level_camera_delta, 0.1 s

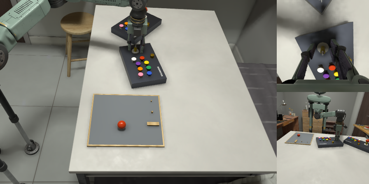R 37 735 906, 0 100 2, 100 0 1, 42. Camera 789, 5 76 65, 100 -7 0

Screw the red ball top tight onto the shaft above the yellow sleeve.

R500479499500500500499
